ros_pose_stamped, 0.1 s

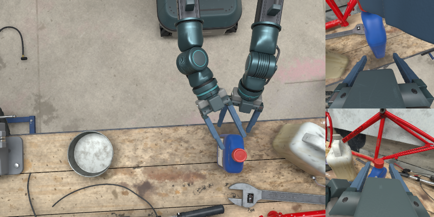R 889 -61 243, 88 42 -24, 43 -90 0, 56. L 852 -24 119, 63 -17 -76, -25 -97 0, 80. Camera 864 -246 1135, -8 0 -100, 6 100 0
right_pose: {position: {x: 0.8892, y: -0.0613, z: 0.2433}, orientation: {x: -0.767, y: -0.174, z: -0.603, w: 0.136}}
right_gripper: {position: 0.0560}
left_pose: {position: {x: 0.8519, y: -0.0243, z: 0.1195}, orientation: {x: 0.929, y: -0.119, z: 0.347, w: 0.045}}
left_gripper: {position: 0.0800}

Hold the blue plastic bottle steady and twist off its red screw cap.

right_pose: {position: {x: 0.8892, y: -0.0605, z: 0.2182}, orientation: {x: -0.763, y: -0.173, z: -0.608, w: 0.138}}
left_pose: {position: {x: 0.8511, y: -0.0241, z: 0.0941}, orientation: {x: 0.926, y: -0.119, z: 0.355, w: 0.046}}
